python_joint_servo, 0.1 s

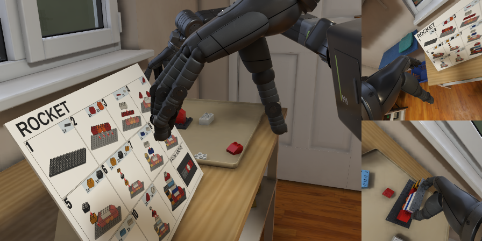R joints 133 62 -119 100 78 -63 51, 579 -355 121, -7 1 -100, 98 -19 -7, 82, tips 15 -1 125, 23 96 125, 6 96 124, -10 40 66, -21 39 59. L joints 122 90 -64 115 93 -96 26, 397 424 278, 0 0 -100, -100 0 0, 96, tips 15 12 123, 21 -106 124, 4 -106 125, -13 -107 122, -28 -104 102. Torso joints 140. Base. Camera 400 788 406, 10 -94 -32, -99 -10 -3
right.servo_j([2.327, 1.084, -2.079, 1.740, 1.361, -1.106, 0.897])
right.gripper.move(0.082)
right.move_thumb(0.015, -0.001, 0.125)
right.move_index(0.023, 0.096, 0.125)
right.move_middle(0.006, 0.096, 0.124)
right.move_ring(-0.010, 0.040, 0.066)
right.move_little(-0.021, 0.039, 0.059)
left.servo_j([2.125, 1.565, -1.125, 2.016, 1.622, -1.683, 0.453])
left.gripper.move(0.096)
left.move_thumb(0.015, 0.012, 0.123)
left.move_index(0.021, -0.106, 0.124)
left.move_middle(0.004, -0.106, 0.125)
left.move_ring(-0.013, -0.107, 0.122)
left.move_little(-0.028, -0.104, 0.102)
torso.move(0.140)
base.move(0.000, 0.000, 0.000)

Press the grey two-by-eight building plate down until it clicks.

right.servo_j([2.337, 1.064, -2.060, 1.694, 1.434, -1.155, 0.841])
right.move_index(0.024, 0.094, 0.126)
right.move_middle(0.007, 0.095, 0.126)
left.servo_j([2.129, 1.563, -1.121, 2.014, 1.624, -1.689, 0.453])
